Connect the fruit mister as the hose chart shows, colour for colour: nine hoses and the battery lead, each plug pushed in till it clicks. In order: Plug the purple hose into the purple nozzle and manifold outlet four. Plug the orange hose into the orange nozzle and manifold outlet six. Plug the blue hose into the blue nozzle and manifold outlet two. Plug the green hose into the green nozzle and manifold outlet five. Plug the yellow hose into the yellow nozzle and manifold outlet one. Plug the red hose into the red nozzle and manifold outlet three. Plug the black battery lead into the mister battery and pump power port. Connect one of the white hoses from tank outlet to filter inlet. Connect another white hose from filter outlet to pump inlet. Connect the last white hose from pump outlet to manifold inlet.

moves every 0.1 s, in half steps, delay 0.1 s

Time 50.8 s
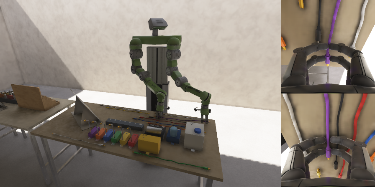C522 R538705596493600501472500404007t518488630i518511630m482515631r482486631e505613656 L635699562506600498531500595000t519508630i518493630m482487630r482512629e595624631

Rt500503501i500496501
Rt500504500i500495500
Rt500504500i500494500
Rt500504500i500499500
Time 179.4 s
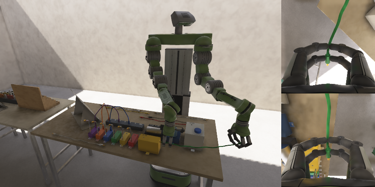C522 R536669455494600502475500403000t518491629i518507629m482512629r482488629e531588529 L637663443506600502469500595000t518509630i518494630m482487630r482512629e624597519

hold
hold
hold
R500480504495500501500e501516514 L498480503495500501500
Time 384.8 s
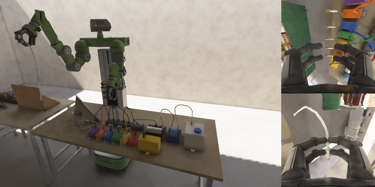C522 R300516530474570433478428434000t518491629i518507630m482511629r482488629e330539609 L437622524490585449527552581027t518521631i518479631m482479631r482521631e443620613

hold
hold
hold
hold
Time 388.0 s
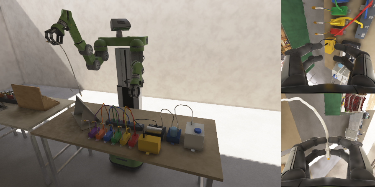C522 R352516540474570433477428434000t518491629i518506630m482511629r482488629e386539620 L489621534490585449528552581027t518521631i518479631m482479631r482521631e500620623

B463565500
B462566500
B462566500
R502498504 B462565499
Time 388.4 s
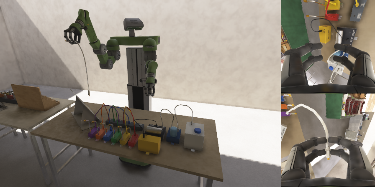C522 R383516546473570433477428434000t518491629i518506630m482511629r482488629e417539625 L520621539489585449528552581027t518521631i518479631m482479631r482521631e531620629

B463565499
B464564500
B465562500
B466559500
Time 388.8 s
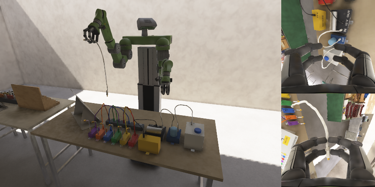C522 R410516551473570433477428434000t518491629i518506630m482511629r482488629e440539629 L547621544489585449528552581027t518521631i518479631m482479631r482521631e553620633

B468556499
B470553499
B472549499
B474545500
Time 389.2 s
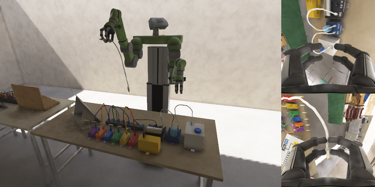C522 R437516555473570434477428434000t518491629i518506630m482511629r482488629e467539634 L574622549489585449528552581027t518521631i518479631m482479631r482521631e580620637

B477540500
B481535500
B484529500
B486524500
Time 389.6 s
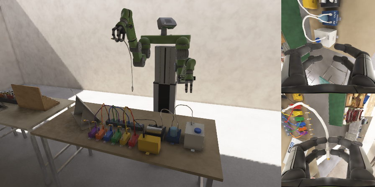C522 R458516559473570433477428434000t518491629i518506630m482511629r482488629e489539638 L595621552489585449528552581027t518521631i518479631m482479631r482521631e603620641

B490517500
B493512500
hold
hold
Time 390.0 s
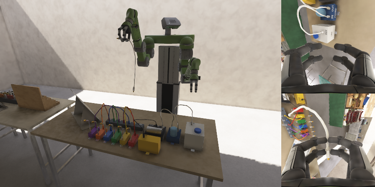C522 R466516560473570434477428434000t518491629i518506630m482511629r482488629e496539639 L602622554489585449528552581027t518521631i518479631m482479631r482521631e609620642

hold
hold
hold
hold
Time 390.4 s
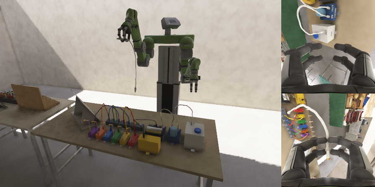C522 R464517560473570434477428434000t518491629i518506630m482511629r482488629e496539639 L601622553489585449528552581027t518521631i518479631m482479631r482521631e609620642

hold
hold
hold
hold
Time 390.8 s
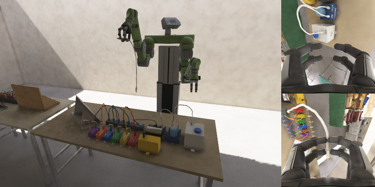C522 R465516560473570433477428434000t518491629i518506630m482511629r482488629e496539639 L602621554489585449528552581027t518521631i518479631m482479631r482521631e609620642

hold
hold
hold
hold
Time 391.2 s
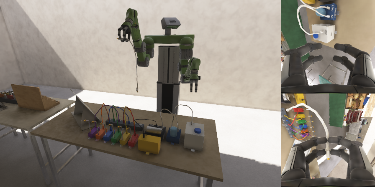C522 R465516560473570434477428434000t518491629i518506630m482511629r482488629e496539639 L602622553489585449528552581027t518521631i518479631m482479631r482521631e609620642

hold
hold
hold
hold
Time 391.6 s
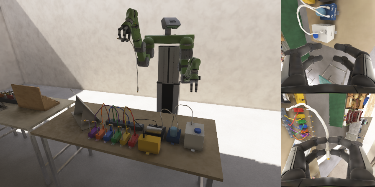C522 R465516560473570434477428434000t518491629i518506630m482511629r482488629e496539639 L602621554489585449528552581027t518521631i518479631m482479631r482521631e609620642

hold
hold
hold
hold
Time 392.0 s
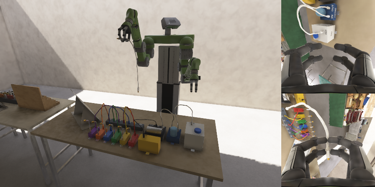C522 R465516560473570434477428434000t518491629i518506630m482511629r482488629e496539639 L602622554489585449528552581027t518521631i518479631m482479631r482521631e609620642

hold
hold
hold
hold
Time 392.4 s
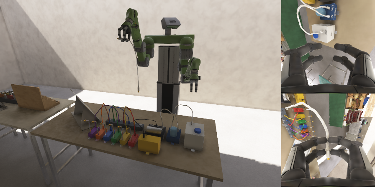C522 R465516560473570434477428434000t518491629i518506630m482511629r482488629e496539639 L602622554489585449528552581027t518521631i518479631m482479631r482521631e609620642

hold
hold
hold
hold
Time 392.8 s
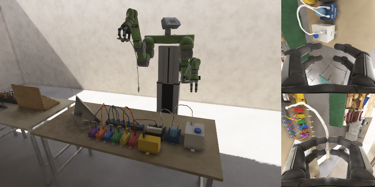C522 R465516560473570434477428434000t518491629i518506630m482511629r482488629e496539639 L602622554489585449528552581027t518521631i518479631m482479631r482521631e609620642

R517510506
R536522510
R555534513
R566540514
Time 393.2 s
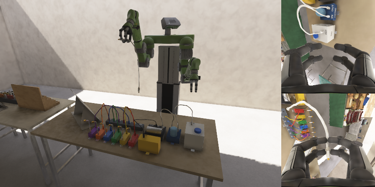C522 R469519561473569433477428434000t518491629i518506630m482511629r482488629e500544640 L602621554489585449528552581027t518521631i518479631m482479631r482521631e609620642

R573548514
R575552515
R574556512
R572558509
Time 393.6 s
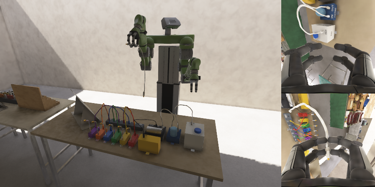C522 R485530564473569433478428435000t518491629i518506630m482511629r482488629e509555644 L602622554489585449528552581027t518521631i518479631m482479631r482521631e609620642

R569560507501498498500
R567562506
R564568502
R559570499
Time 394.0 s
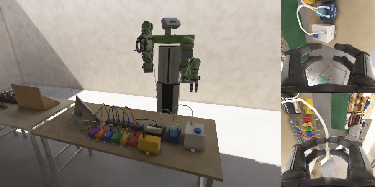C522 R499543565473569433478428435000t518491629i518506630m482511629r482488629e517568645 L602622554489585449528552581027t518521631i518479631m482479631r482521631e609620642

R554572496
R553574495
R552574499
R552572506
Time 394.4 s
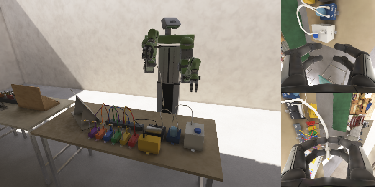C522 R511558563474569433478428434000t518491629i518506630m482511629r482488629e523581648 L602622553489585449528552581027t518521631i518479631m482479631r482521631e609620642

R552562527501498498500
R554552547
R555544557
R556544558
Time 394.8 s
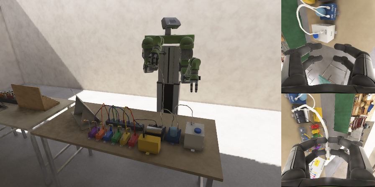C522 R521569568474569433478428434000t518491629i518506630m482511629r482488629e526589654 L602622553489585449528552581027t518521631i518479631m482479631r482521631e609620642

R552540553
R546536544
R536528534
R527522526
